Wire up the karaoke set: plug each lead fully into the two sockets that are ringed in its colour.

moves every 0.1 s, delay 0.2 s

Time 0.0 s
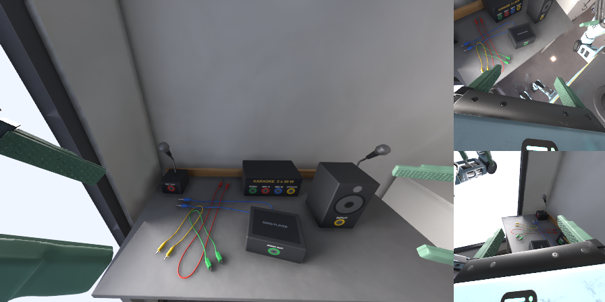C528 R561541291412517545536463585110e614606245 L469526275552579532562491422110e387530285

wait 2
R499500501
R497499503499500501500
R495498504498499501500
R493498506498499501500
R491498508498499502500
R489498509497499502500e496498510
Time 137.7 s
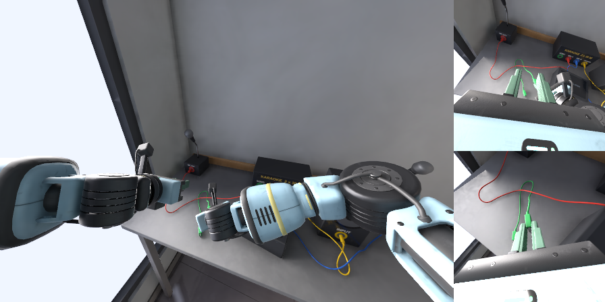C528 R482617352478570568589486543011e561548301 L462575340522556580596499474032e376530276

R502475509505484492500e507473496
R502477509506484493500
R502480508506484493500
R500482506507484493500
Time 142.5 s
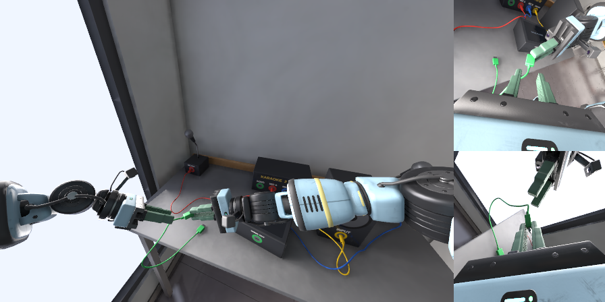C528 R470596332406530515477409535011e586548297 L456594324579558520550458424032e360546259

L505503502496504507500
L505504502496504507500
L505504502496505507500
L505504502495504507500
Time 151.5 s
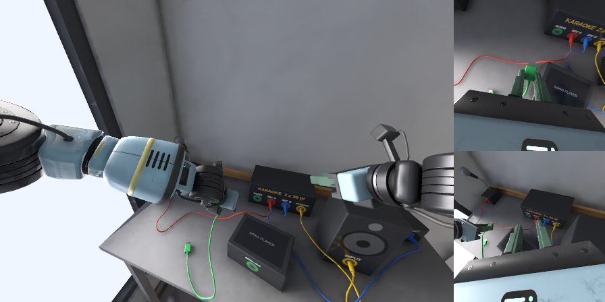C528 R555560329479557579597500526028e634533250 L494604344518586548594499466020e420521295

B531489500
B517494500
hold
hold
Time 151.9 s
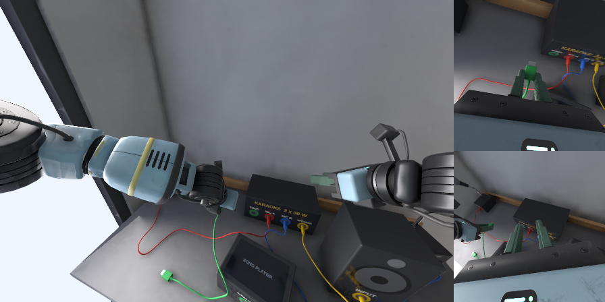C529 R555560329479557579596500526028e634532249 L494605344518586548594499466020e420521294

hold
hold
hold
hold
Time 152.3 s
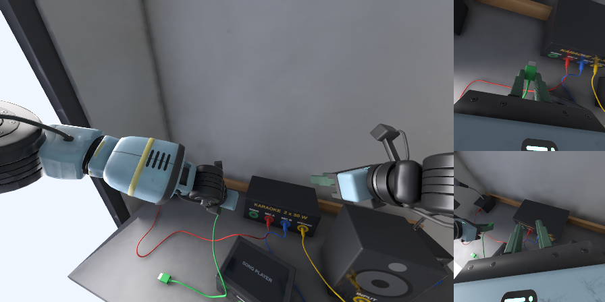C528 R555560329479557579596500526028e635533251 L494604345518586548594499466020e420521296

hold
hold
hold
hold
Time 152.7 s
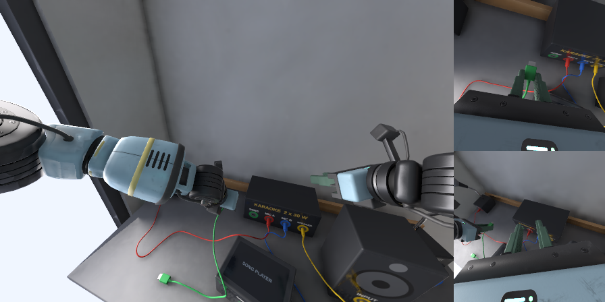C528 R555560329479557579597500526028e634533250 L494604344518586548594499466020e420521295

R501503509 L508503500
R501507520 L518506499
R502511531 L527509498
R503514538500500500496 L533510499
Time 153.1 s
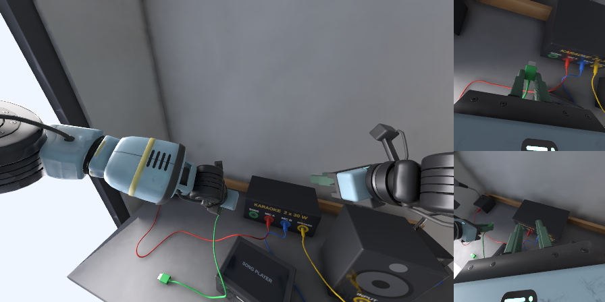C528 R555560330479557579596500526028e634533251 L495605345518586548594499466020e421521296

R503516543e489500521 L536512498e535510504
R503517545e486498523 L535512498
R502518546 L529513500
R500519546500499500500 L522514502
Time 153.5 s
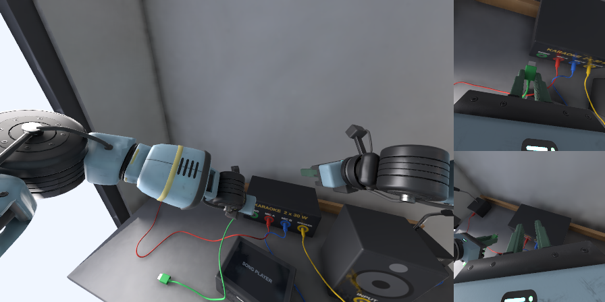C528 R556566346479557579597500526024e630533258 L508609344518586548594500466020e433525298

R498521546 L514514503
R496523544500499500500e479505527 L507512504
R494525542500499500500e477506527 L502508503
R491527540500498500500e475511528
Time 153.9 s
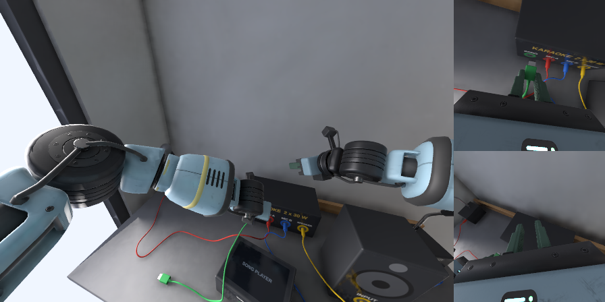C528 R556575366478557579596500527024e623535269 L519615344518586548594500466020e444531299

R486533535500498500500e475516526
R482535529500497500500e474516524
R478535521500497500500e476519520
R478537512500497501500e479522517
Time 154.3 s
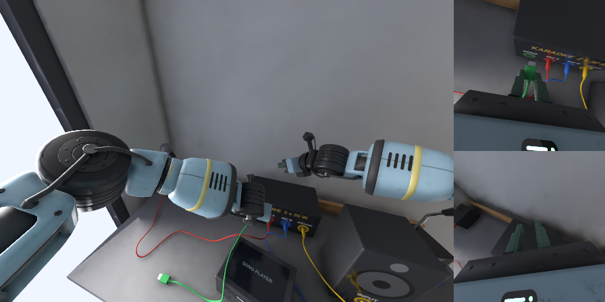C528 R553587382476558578596500529024e613539281 L519617345518586548594500466020e444533299

R481535506500497501500e485521511
R487528503501498500500e490519507
R492523500e494514503
R497517499500499500500e497511502
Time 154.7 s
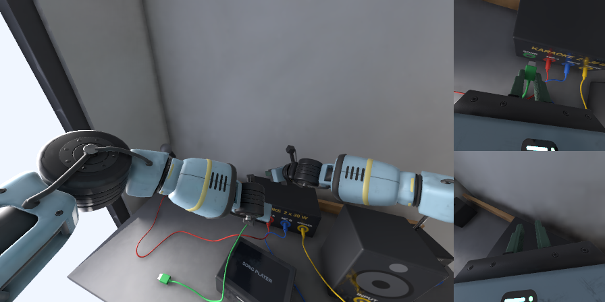C528 R544602389472558577594500533024e604548289 L519617345518586548594500466020e445533299

R499508500e499506500
Re499504501
L500499500
hold
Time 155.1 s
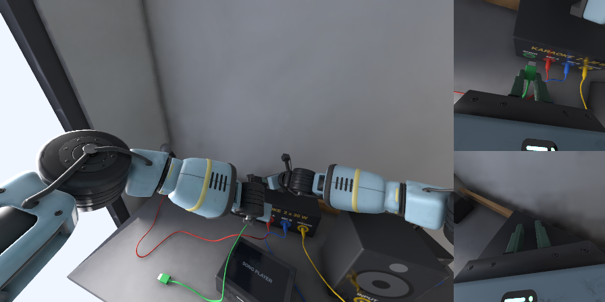C528 R542610389472558577594500535024e602553290 L519617345518586548594500466020e444533299

hold
R500501500
R500504500
R500508500
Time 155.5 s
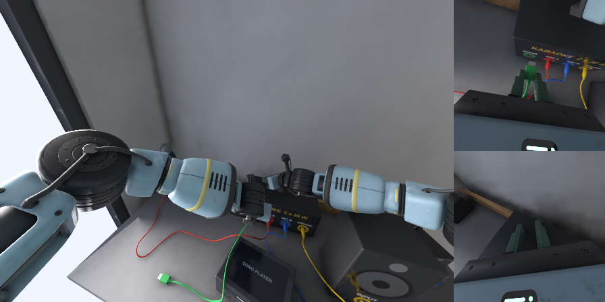C528 R542610389471557577594500535024e602553290 L519617345518586548594500466020e444533299

R500509500
R500508500
R500511500
R500514500
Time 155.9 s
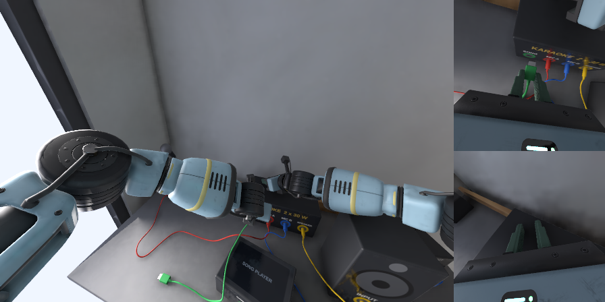C528 R542612390471557577594500535024e602555290 L519617345518586548594500466020e444533299

R501515499
hold
hold
hold
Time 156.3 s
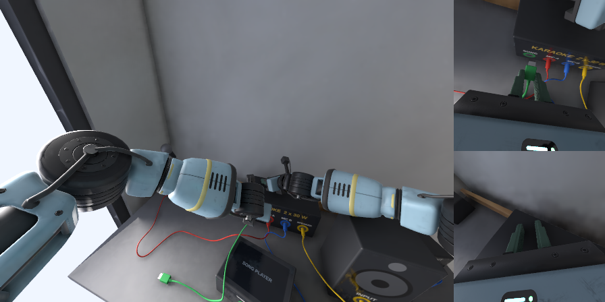C528 R542612390470555578594501535024e602556290 L519617345518586548594500466020e445533300

L502500510
R502517499 L504502518500499500500
R502519499 L505510518
R502521499 L504518514
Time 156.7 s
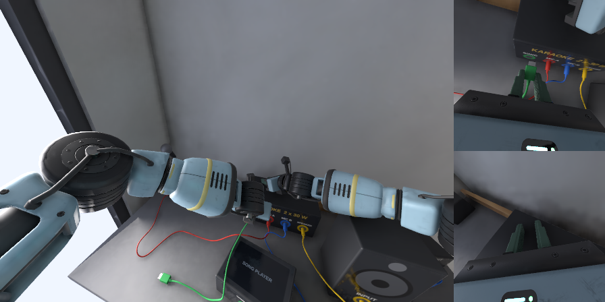C528 R542612390470555578594501535024e602557290 L520617348518586548594500466020e445534300

R501523498 L502525510500500501500
R500525496 L501502503500500500500
hold
R502525495
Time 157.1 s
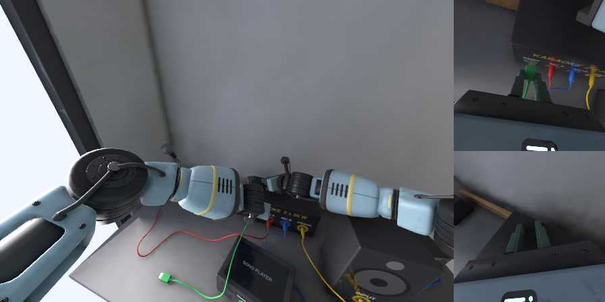C528 R543612392471555579594500535024e601557291 L521625352517586548594500467020e449541301

hold
L502501504
R502504504500500500500
hold
R502506503499500500500
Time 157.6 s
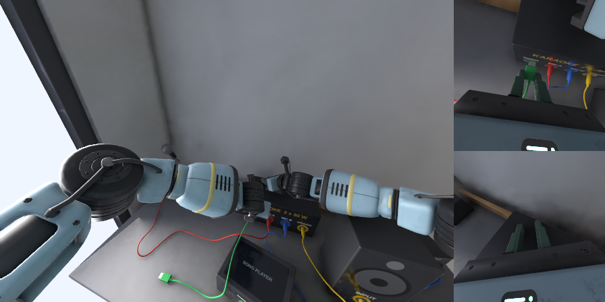C528 R543612392471555579594499534024e601557291 L521621352518586549594500467020e448539301

R501502503500500500500
R499499503
R501502502500500500500
L501501501
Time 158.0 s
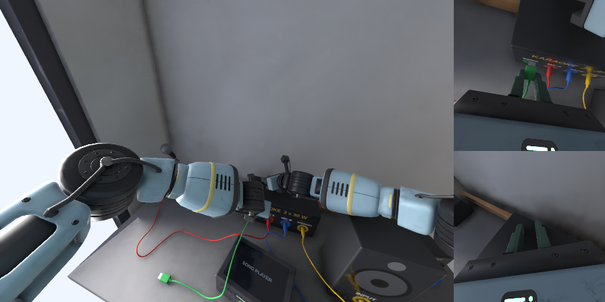C528 R542611392471554579594500535024e601557291 L521621351517586549594500467020e447539300

hold
R502501501
hold
R502501501
R502501500498501499500
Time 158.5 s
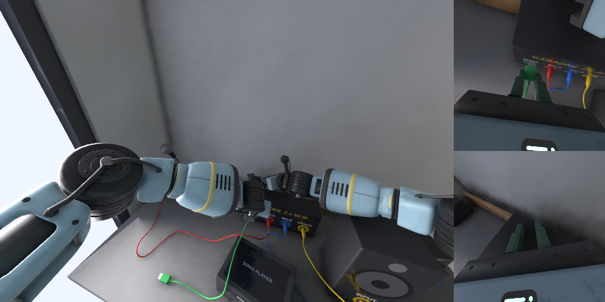C528 R542611392471554579594500535024e601557290 L521621351517586549594500467020e447538300

R503500501495502498500
R502497501492502498500
R502496501490503497500
R504496501488504496500
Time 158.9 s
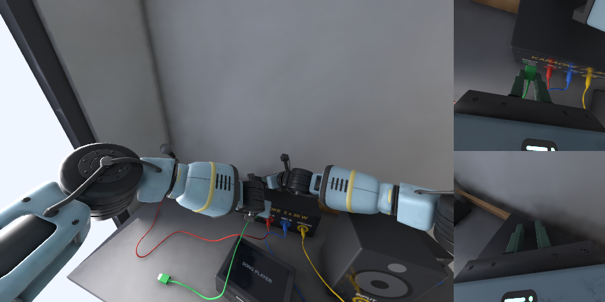C528 R543611392473558577594500533024e600555290 L521621351517586549594500467020e447538299

R504498501488504496500
R503500501488504496500
R503501501489503497500e484492507
R502501500491502498500
